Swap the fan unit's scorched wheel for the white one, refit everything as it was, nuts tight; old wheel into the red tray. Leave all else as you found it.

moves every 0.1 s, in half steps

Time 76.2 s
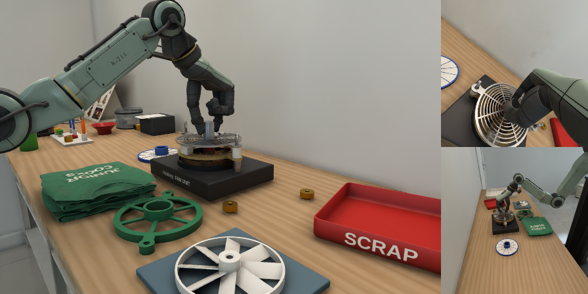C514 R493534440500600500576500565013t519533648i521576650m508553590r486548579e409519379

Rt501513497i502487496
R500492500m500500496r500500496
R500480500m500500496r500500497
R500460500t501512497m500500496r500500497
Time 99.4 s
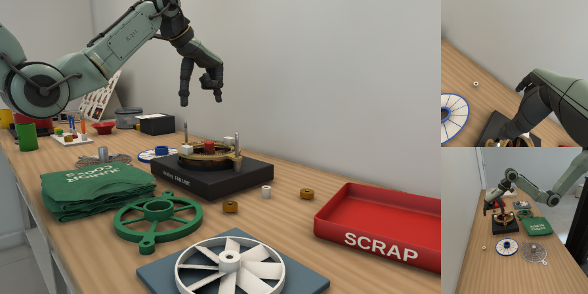C514 R488521471501600501576499565069t519496649i519616650m508553589r486548579e414509400

R515502394
R513504396
R513504396
R512510400
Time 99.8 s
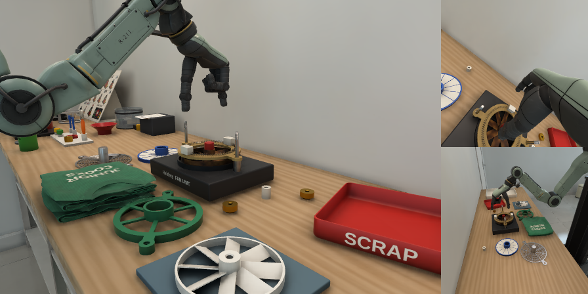C514 R491521451501600501576499565069t519496649i519616650m508553589r486548579e414514388

R509542428
R505570461
R502566484
R501546498
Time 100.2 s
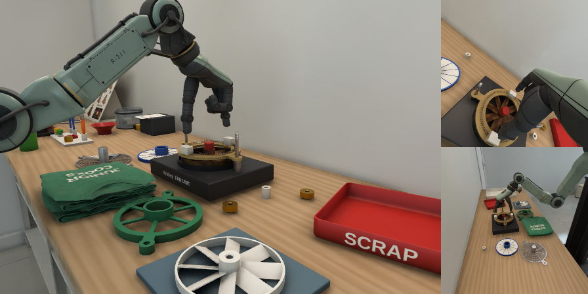C514 R493534441500600500576500565069t519496649i519616650m508553589r486548579e409519380

R500522500
R498506499
hold
hold
hold
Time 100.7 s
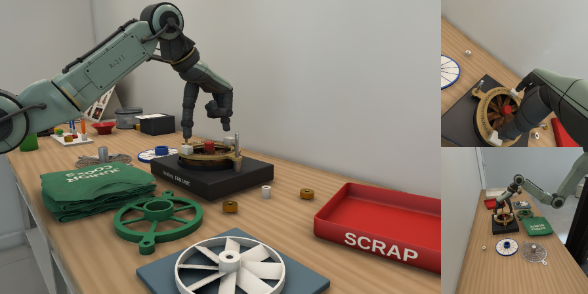C514 R493536441500600500576500565069t519496649i519616650m508553589r486548579e408520379

Rt500495499i501507497m500501506r500500502
Rt499482495i503521491m498515528r499501515
Rt500469486i505530484m497555545r497529547
Rt500467480i506527483m497586533r496582550
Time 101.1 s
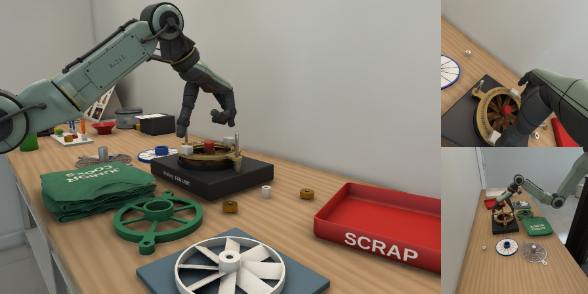C514 R493536440500600500576500565104t519479644i522635642m506570620r485551600e408520379

Rt500477481i505520484m499585507r498602524
Rt500490489i503511490
Rm501521492r502528490
Rt500499499r501511493
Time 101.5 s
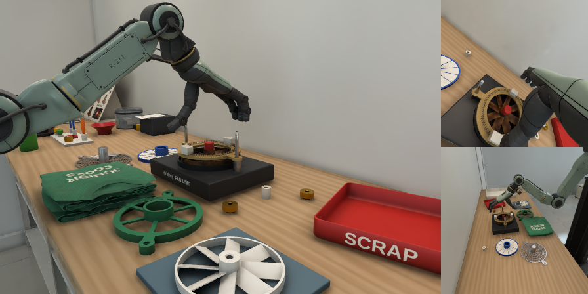C514 R493536441500600500576500565115t519457626i527655626m505654628r484651626e408520379

R500502500t500502501i500499502m500500502r500502501
R500516500t500505504i500495505m500495505r500499503
R500532500
R500540500i500498502m500498501
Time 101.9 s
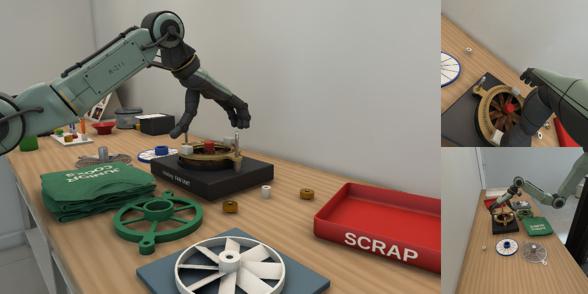C514 R493540441500600500576500565115t519461629i527650630m505651632r484651628e406520378

R502536501t500503501i500498501m500499500r500499501
R500528500t500501500i500499501m500499501
R498520499t500501500m500500501
Rt500502502i500499501m500499500
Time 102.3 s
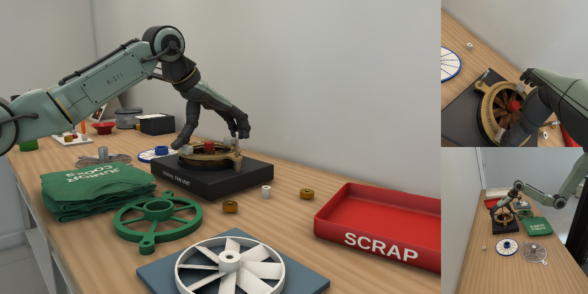C514 R493546441500600500576500565115t519462630i527650631m505651632r484650629e404521377

R500502500t500504503i500498501m500499500
Rt500499500i500499501m500499501
Rt500499500
Rt500499501r500498502
Rt500504505i500496504m500496504r500494505
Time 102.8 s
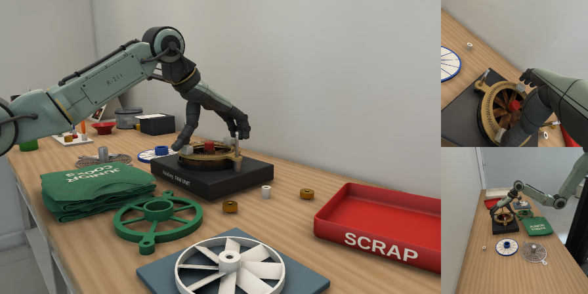C514 R493546441500600500576500565115t519463632i527649632m505649633r484650629e404521377

Rt500508506i500493506m500493506r500491507
Rt500511507i500490508m500490508r500490508
Rt500504504i500489508m500489508r500490508
Rt500495496i500491506m500489508r500489507
